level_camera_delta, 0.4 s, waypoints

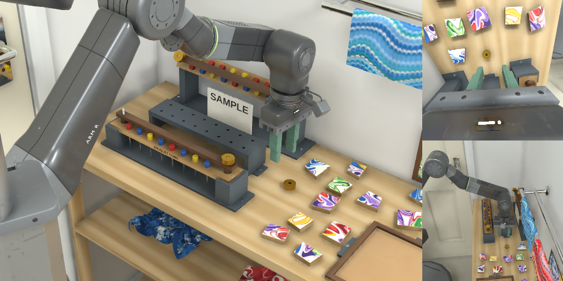R 153 843 1175, 0 100 -1, -70 -1 -71, 40. Camera 944, 0 57 82, 100 -1 0

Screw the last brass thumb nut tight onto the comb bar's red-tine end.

R520567504501465499500
